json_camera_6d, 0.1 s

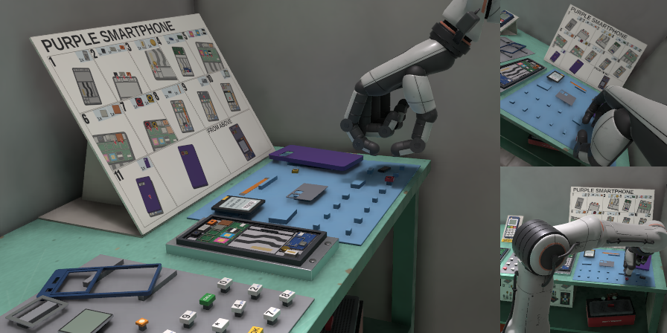R 217 -15 963, -4 99 15, -90 -10 43, 5, tips 24 47 155, 25 86 157, 9 62 105, -14 57 94, -30 56 85. Base. Camera 1098, -5 -95 -30
{"arm": {"position": [0.217, -0.015, 0.963], "rotation": [-0.442, 0.116, -0.889, -0.896, -0.100, 0.433], "gripper": 0.005, "thumb": [0.024, 0.047, 0.155], "index": [0.025, 0.086, 0.157], "middle": [0.009, 0.062, 0.105], "ring": [-0.014, 0.057, 0.094], "little": [-0.030, 0.056, 0.085]}, "base": [0.000, 0.000, 0.000]}

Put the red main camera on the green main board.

{"arm": {"position": [0.229, -0.013, 0.978], "rotation": [-0.450, 0.107, -0.887, -0.892, -0.104, 0.440], "gripper": 0.005, "thumb": [0.024, 0.047, 0.154], "index": [0.025, 0.086, 0.156], "middle": [0.009, 0.062, 0.106], "ring": [-0.014, 0.057, 0.093], "little": [-0.030, 0.056, 0.085]}, "base": [0.000, 0.000, 0.000]}
